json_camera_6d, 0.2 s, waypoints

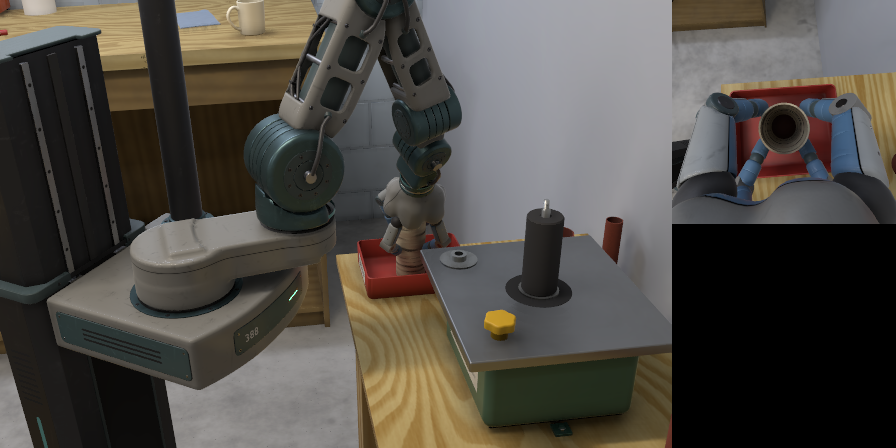R 137 17 1364, 2 52 85, 74 56 -36, 62, tips 0 -41 157, 41 0 157, 0 40 158, -41 0 158. Base. Camera 712, -4 -90 -44
{"arm": {"position": [0.137, 0.017, 1.364], "rotation": [0.671, -0.640, 0.375, 0.741, 0.564, -0.364], "gripper": 0.062, "thumb": [0.000, -0.041, 0.157], "index": [0.041, 0.000, 0.157], "middle": [0.000, 0.040, 0.158], "ring": [-0.041, 0.000, 0.158]}, "base": [0.000, 0.000, 0.000]}

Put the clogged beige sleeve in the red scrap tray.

{"arm": {"position": [0.137, 0.015, 1.364], "rotation": [0.680, -0.632, 0.371, 0.733, 0.573, -0.366], "gripper": 0.097, "thumb": [0.000, -0.059, 0.158], "index": [0.058, 0.000, 0.157], "middle": [0.000, 0.059, 0.158], "ring": [-0.059, 0.000, 0.158]}, "base": [0.000, 0.000, 0.000]}
